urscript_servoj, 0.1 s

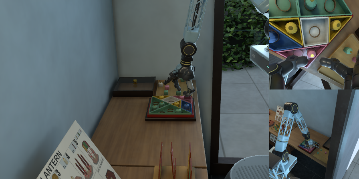R joints -11 38 -17 133 1 4 57, 549 -82 871, 10 -18 -98, 49 -85 21, 28, tips 0 -28 158, 30 118 163, 0 24 160, -30 117 164. Torso joints 570. Base. Camera 762 1536 1551, 3 -93 -37, -100 0 -6
servoj([-0.1932, 0.6605, -0.2966, 2.3146, 0.0234, 0.0767, 0.9869])
rq_move(207)
set_thumb([0.000, -0.028, 0.158])
set_index([0.030, 0.118, 0.163])
set_middle([0.000, 0.024, 0.160])
set_ring([-0.030, 0.117, 0.164])
set_torso([0.570])
set_base([0.000, 0.000, 0.0000])

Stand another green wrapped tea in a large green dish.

servoj([-0.1107, 0.6423, -0.2664, 2.3006, 0.0029, 0.1077, 0.9446])
rq_move(200)
set_thumb([0.000, -0.029, 0.158])
set_index([0.030, 0.123, 0.159])
set_middle([0.000, 0.027, 0.160])
set_ring([-0.030, 0.123, 0.158])
set_base([0.000, 0.000, 0.0001])
